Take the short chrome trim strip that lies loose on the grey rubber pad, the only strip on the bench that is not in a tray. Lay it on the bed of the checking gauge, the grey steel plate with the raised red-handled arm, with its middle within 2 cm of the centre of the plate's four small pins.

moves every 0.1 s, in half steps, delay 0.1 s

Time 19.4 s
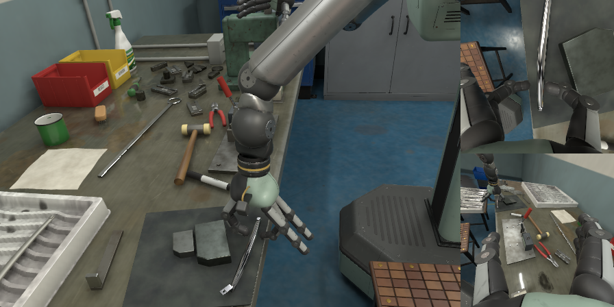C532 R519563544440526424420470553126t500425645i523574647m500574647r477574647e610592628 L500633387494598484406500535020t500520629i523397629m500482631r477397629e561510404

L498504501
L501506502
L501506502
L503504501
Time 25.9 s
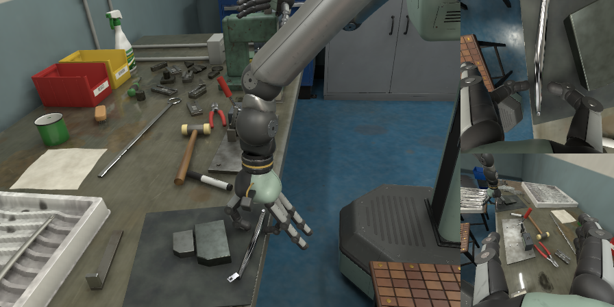C532 R519563544440526424420470553126t500425645i523574647m500574647r477574647e610592628 L502635393494598483407500536024t500524629i523402633m500481630r477402633e561510404

L495482484494504501500
L494484478494506501500i500496496r500494494
L495488477t500498500
L496492479497502502500t500499500
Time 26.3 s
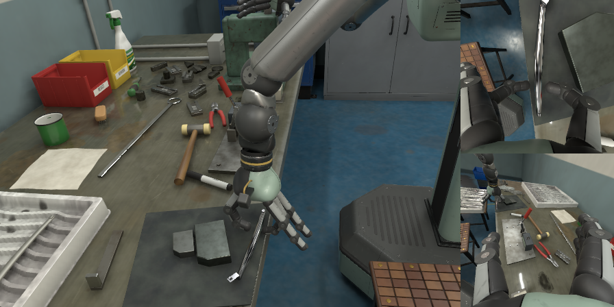C532 R519563544440526424420470553126t500425645i523574647m500574647r477574647e610592628 L501632389492598480408500538021t500521629i523401633m500481630r477401633e561508404

L497496483495504503500r500496496
L498498489495504503500
L501498495i500496496
hold
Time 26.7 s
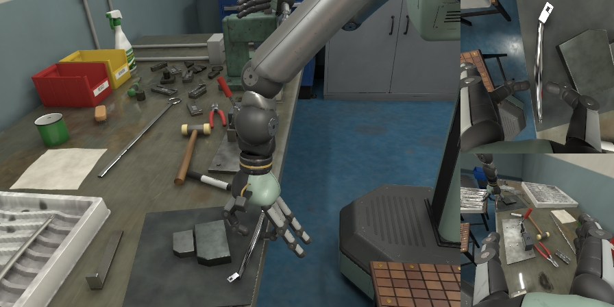C532 R519563544440526424420470553126t500425645i523574647m500574647r477574647e610592628 L500632386490597478409500540021t500520629i523402633m500481630r477401633e561508404

hold
Lr500496496
Li500496496
L504502502
L505504504
L505506504499498498500r500496496
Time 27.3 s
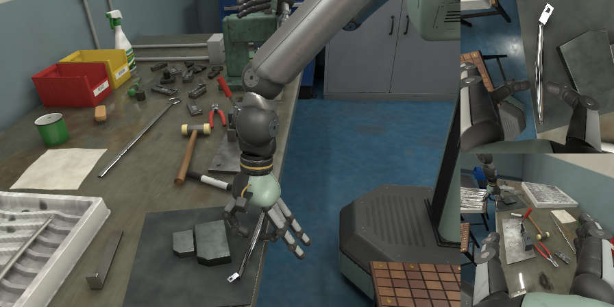C532 R519563544440526424420470553126t500425645i523574647m500574647r477574647e610592628 L500633386490597478408500540021t500520629i523402633m500481630r477402633e561509404

L505506504i500494494
L504506502
L501504502i500496496
L501504502i500496496r500496496
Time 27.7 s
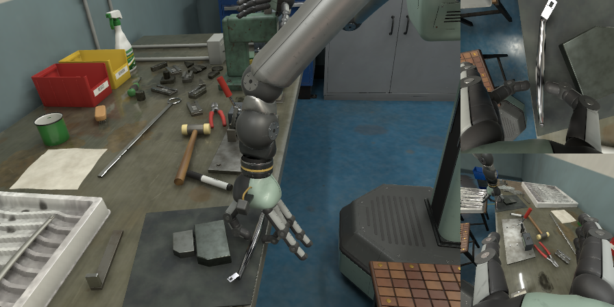C532 R519563544440526424420470553126t500425645i523574647m500574647r477574647e610592628 L500635387491597477408501540021t500520629i523401633m500481630r477402633e560510405

L503504501
L503506501i500496496r500494494
L503506501
L501504502
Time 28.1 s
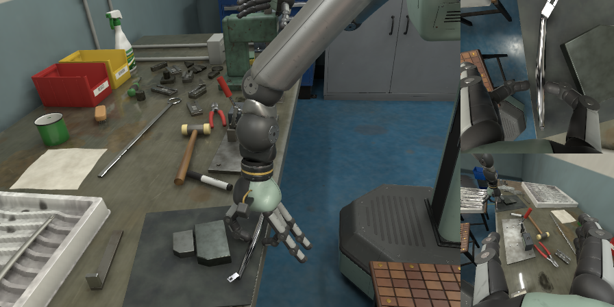C532 R519563544440526424420470553126t500425645i523574647m500574647r477574647e610592628 L500636387491597477408501540020t500519629i523402633m500481630r477401632e559511405

L503506501r500496496
L503496501i500496496
Lm500501501
hold
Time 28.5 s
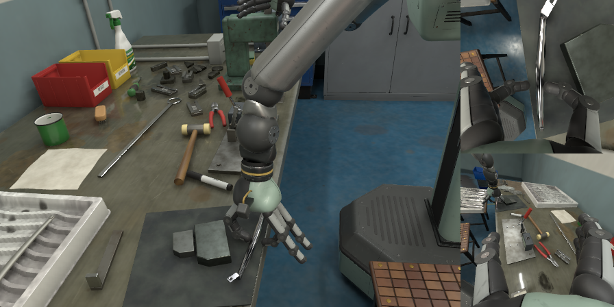C532 R519563544440526424420470553126t500425645i523574647m500574647r477574647e610592628 L500636387491597477408501540020t500520629i523402633m500482631r477402633e559511405

hold
Li500494494r500496496
hold
Lt500498500i500495496m500503500
L503500501t500495500m500505500
Lm500505500
Lt500501500m500505500
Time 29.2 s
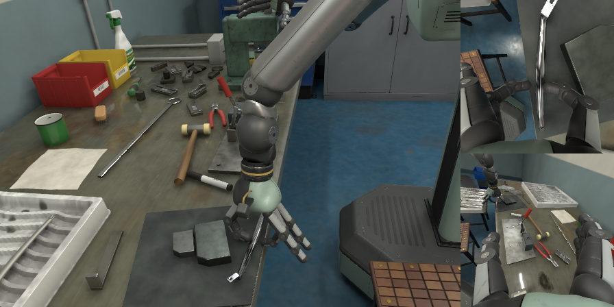C532 R519563544440526424420470553126t500425645i523574647m500574647r477574647e610592628 L500636387491597477408501540014t500517629i523398630m500485631r477402633e559511405

L503500501m500505500
Lm500505500
Lm500505500
Lm500505500
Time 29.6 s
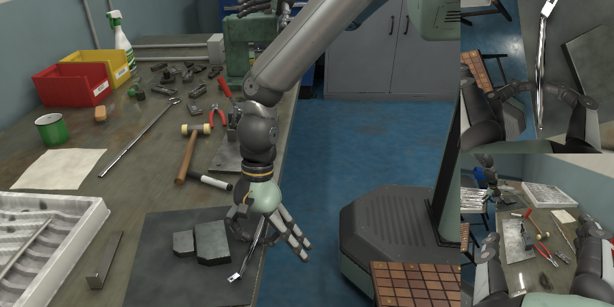C532 R519563544440526424420470553126t500425645i523574647m500574647r477574647e610592628 L501637386491597477408501539009t500518628i523397629m500491631r477402633e559511405

Lt500499500m500501499r500496496
Lt500496499i500502502m500504497r500498498
Li500506505r500501501
Li500507506m500506497r500503502
Li500506505r500503503
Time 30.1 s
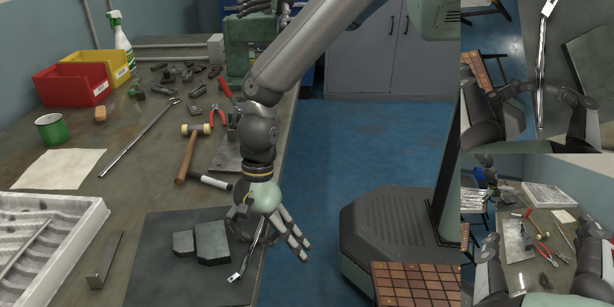C532 R519563544440526424420470553126t500425645i523574647m500574647r477574647e610592628 L500637386491597477408501540009t500517628i523401632m500490630r477404635e559511405

Li500506505m500506497r500503503
Li500505504r500506504
L501498502r500504503
L501492502r500501501
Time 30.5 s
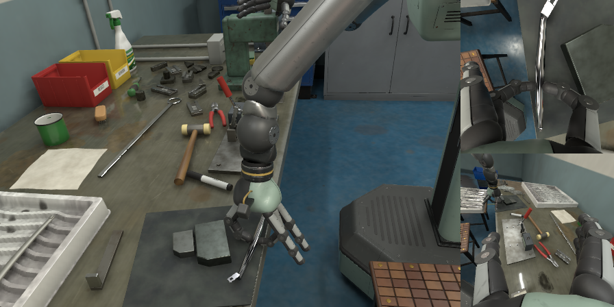C532 R519563544440526424420470553126t500425645i523574647m500574647r477574647e610592628 L500637386491597477408501540009t500517628i523407637m500490630r477410639e559511405

L501484502
L501476502m500504498
L504470502500500504500t500498499i500498499r500497498
L507468503504498514500i500497498r500497497
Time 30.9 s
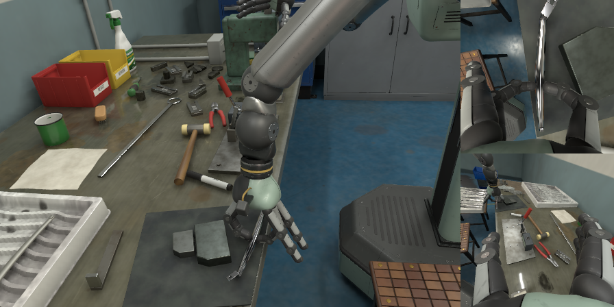C532 R518563544440526424420470553126t500425645i523574647m500574647r477574647e610592628 L500633387490597478408500540009t500517629i523408638m500491630r477409638e561508404

L508470505506496522500m500503499r500497497
L512470512509494530500t500497499i500497498
L516468518509494534500t500496498m500505498
L522472524510494536500i500500499m500506497r500496497
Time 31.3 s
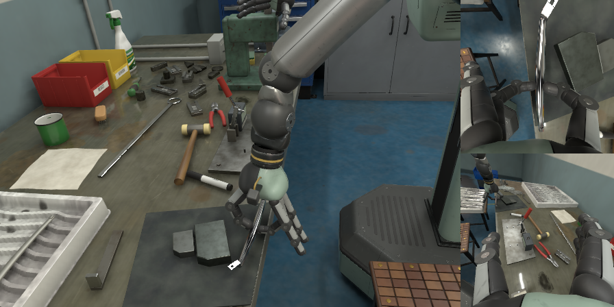C532 R519563544440526424420470553126t500425645i523574647m500574647r477574647e610592628 L502627388474595482409482536009t500517629i523406636m500491631r477410639e578506391

L522478529509494534500t500496498i500501501r500497498
L520486530508496528500i500501501r500498498
L516490523505496520500r500499499
L510494513504498510500i500501500
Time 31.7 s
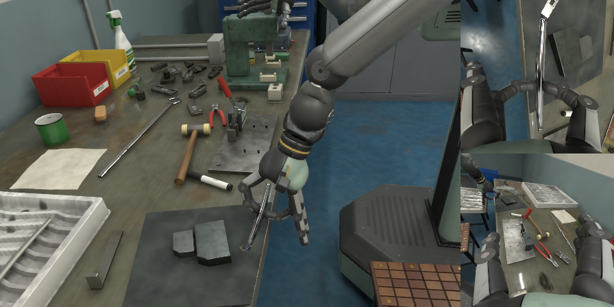C532 R519563544440526424420470553126t500425645i523574647m500574647r477574647e610592628 L506623394454588486414460531009t500517629i523408638m500491631r477410639e590505386

L505496504502500503500i500501500
hold
L502496499i500505503
Li500507504
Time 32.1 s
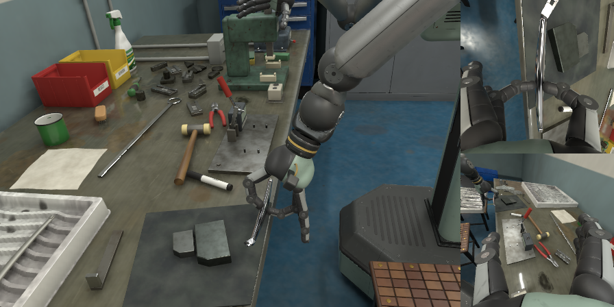C532 R519563544440526424420470553126t500425645i523574647m500574647r477574647e610592628 L506623394451586487415457530009t500517629i523409638m500491631r477412641e590505386

hold
hold
L502496499i500503501
hold
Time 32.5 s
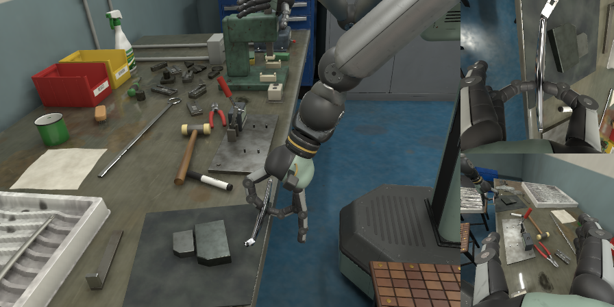C532 R519563544440526424420470553126t500425645i523574647m500574647r477574647e610592628 L506623394451586487415457530009t500517629i523416642m500491631r477412641e590505386

hold
hold
Le508520490
Le521536480
L501496502e524542478
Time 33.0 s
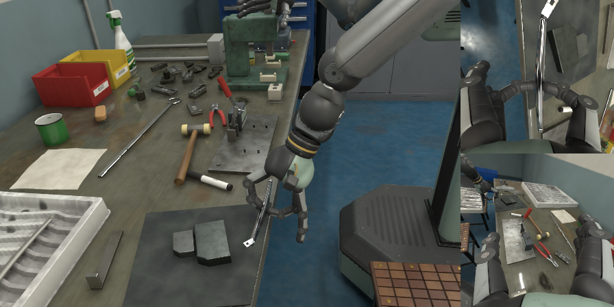C532 R519563544440526424420470553126t500425645i523574647m500574647r477574647e610592628 L506623394452587487415457530009t500517629i523418643m500491631r477412641e593508384

Le524540481
Le523538484
Le519538486
L502498503e516536488
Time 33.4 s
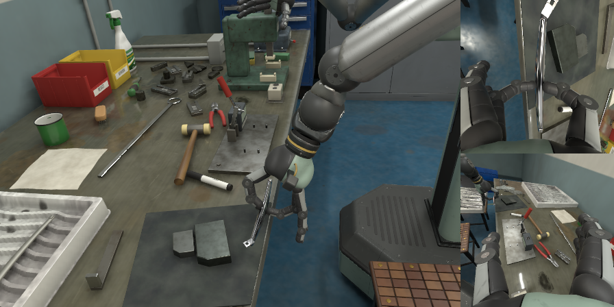C532 R519563544440526424420470553126t500425645i523574647m500574647r477574647e610592628 L506623394452587487415457530009t500517629i523418643m500491631r477412641e598515380

Le511532491
Le512524493
Le510524494
L501496502e509524495
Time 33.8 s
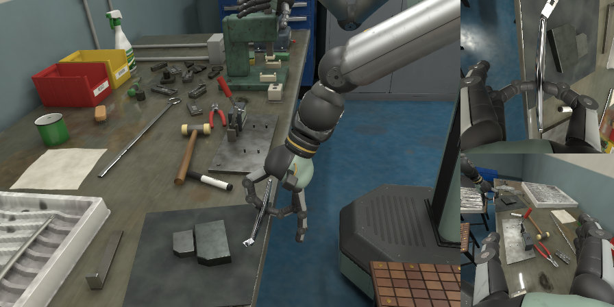C532 R519563544440526424420470553126t500425645i523574647m500574647r477574647e610592628 L506623394451587487415457530009t500517629i523418643m500491631r477412641e601520378

Le509526495
hold
L501496502e505518497
Le505518497
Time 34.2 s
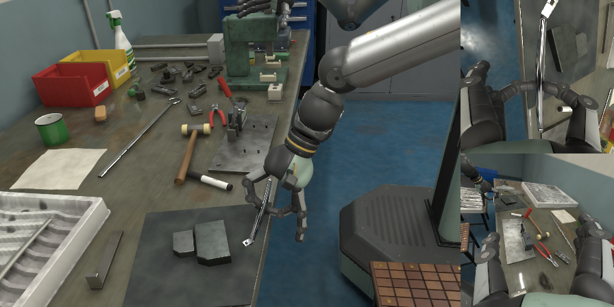C532 R519563544440526424420470553126t500425645i523574647m500574647r477574647e610592628 L506623394452587487415457530009t500517629i523418643m500491631r477412641e602524378

hold
Le501516497
hold
Le505516497
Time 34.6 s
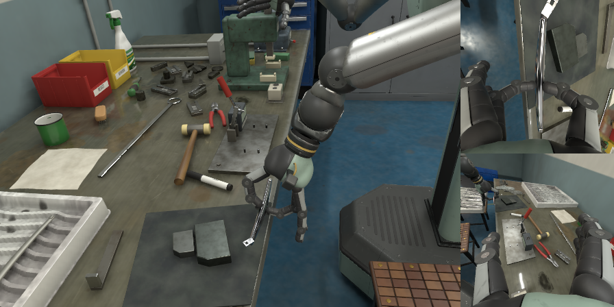C532 R519563544440526424420470553126t500425645i523574647m500574647r477574647e610592628 L506623394452587487415457530009t500517629i523418643m500491631r477412641e603527377

hold
Le503516498
L503498501
Re499502498 L501494502498500501500e503516498
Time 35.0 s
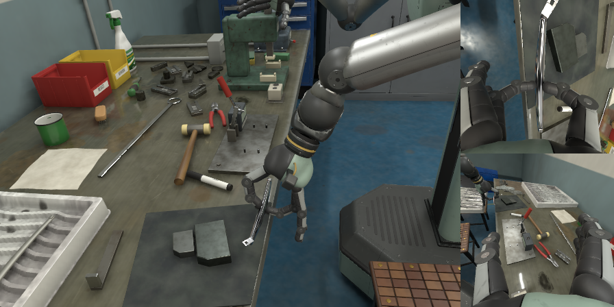C532 R519563544440526424420470553126t500425645i523574647m500574647r477574647e609592628 L506623394452587487415457530009t500517629i523418643m500491631r477412641e604530377

Le505516497
L501496502
Re499498498 Le500514500
hold
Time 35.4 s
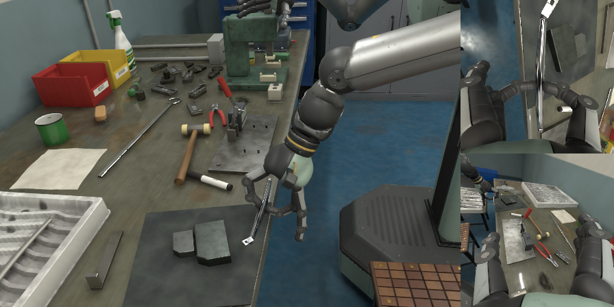C532 R519563544440526424420470553126t500425645i523574647m500574647r477574647e610592628 L506623394452586487415457530009t500517629i523418643m500491631r477412641e606533376

Le504514500
hold
Re499500498 Le503516501
L501496502
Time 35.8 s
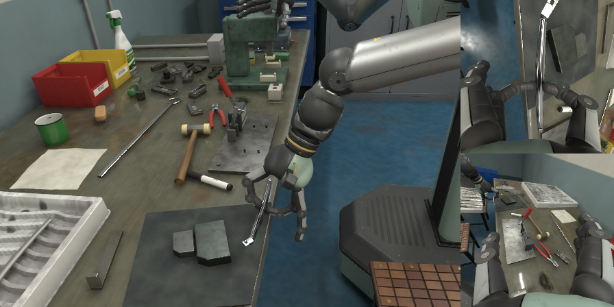C532 R519563544440526424420470553126t500425645i523574647m500574647r477574647e609592628 L506623394452587487415457530009t500517629i523418643m500491631r477412641e607535376

Le501514502
L503498501
hold
hold
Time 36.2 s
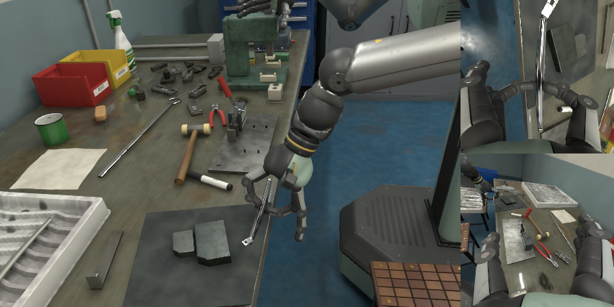C532 R519563544440526424420470553126t500425645i523574647m500574647r477574647e610592628 L506623394452586487415457530009t500517629i523418643m500491631r477412641e607537376

hold
L507494519
L510490539499502498500
L512486558
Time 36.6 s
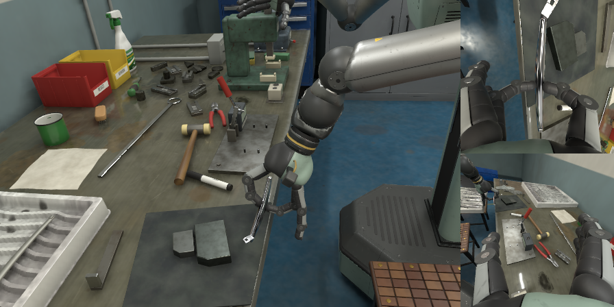C532 R519563544440526424420470553126t500425645i523574647m500574647r477574647e610592628 L507622399452587487415457531009t500517629i523418643m500491631r477412641e606537376

L515486571498500497500
L519488585
L519488596500500496500
L520490602500500496500
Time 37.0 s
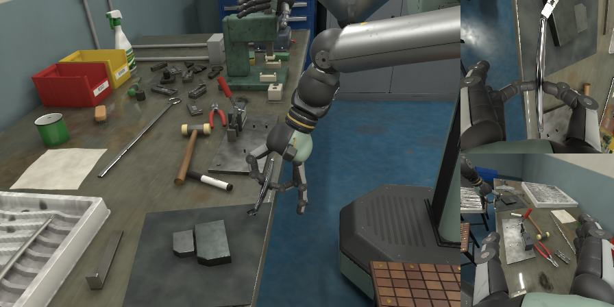C532 R519563544440526424420470553126t500425645i523574647m500574647r477574647e610592628 L511620418454588486414460531008t500517629i523418643m500491631r477412641e597535378

L520492602500500496500
L519492601e409478539
L519494601498500497500e400476552
L518494602498500497500e393480563
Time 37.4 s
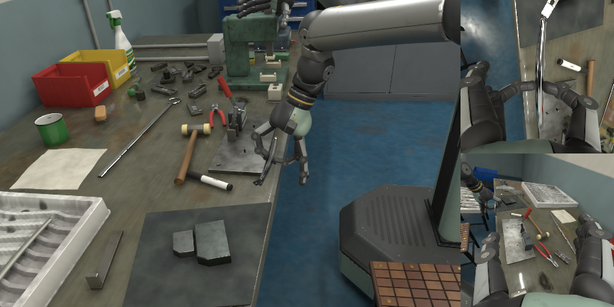C532 R519563544440526424420470553126t500425645i523574647m500574647r477574647e610592628 L514619440456589486413462531009t500517629i523418643m500491631r477412641e578531386

L520502602500500496500e395482574
L518502602500500496500e396474587
L515502601500500496500e398462605
L515506601499500494500e404458620
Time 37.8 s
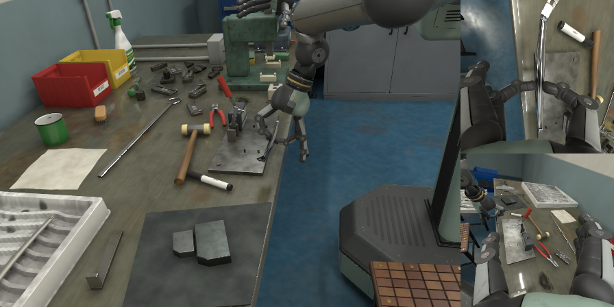C532 R519563544440526424420470553126t500425645i523574647m500574647r477574647e610592628 L517620460458590486412464531009t500517629i523418643m500491631r477412641e556525405

L513508598e418456627
L508510589e438462618
L505512577499500498500
L500514561
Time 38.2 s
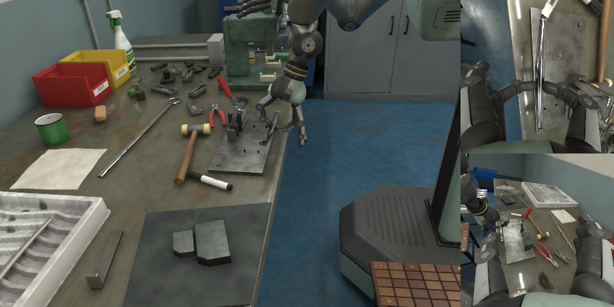C532 R519563544440526424420470553126t500425645i523574647m500574647r477574647e610592628 L518623481461591484411467532009t500517629i523418643m500491631r477412641e542518430

L496514547
L492514529
L491510515
L495506508
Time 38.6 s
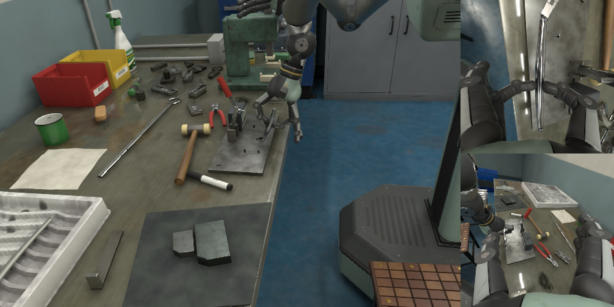C532 R519563544440526424420470553126t500425645i523574647m500574647r477574647e609592628 L517626486461591484411467531009t500517629i523418643m500491631r477412641e538520438

hold
hold
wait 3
L501498497
hold
